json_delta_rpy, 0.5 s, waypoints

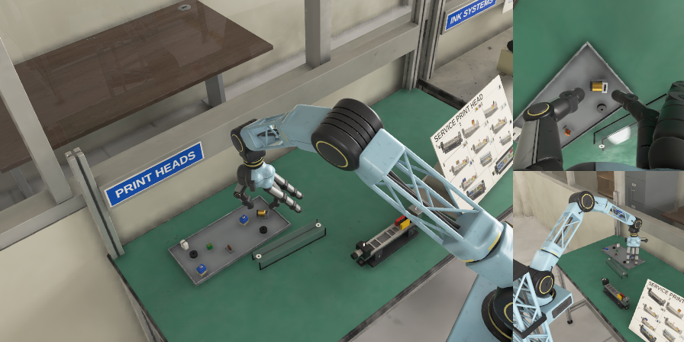R 841 -101 63, -4 -2 -100, -90 -44 4, 47, tips 0 -37 175, 30 122 159, 0 34 178, -30 124 157. Base. Camera 107 789 1279, 47 -56 -68, -81 -57 -8

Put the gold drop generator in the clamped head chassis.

{"arm": {"position": {"x": -1.1, "y": 0.1, "z": -28.0}, "rotation": {"roll": 0.1, "pitch": -0.2, "yaw": 0.5}, "thumb": {"thumb_x": 0.0, "thumb_y": -0.1, "thumb_z": -0.1}, "index": {"index_x": 0.0, "index_y": 2.0, "index_z": -2.0}, "middle": {"middle_x": 0.0, "middle_y": -1.0, "middle_z": 0.0}, "ring": {"ring_x": 0.0, "ring_y": 0.1, "ring_z": -0.1}}, "base": {"forward": 0.1, "left": 0.0, "turn_left": 0.0}}
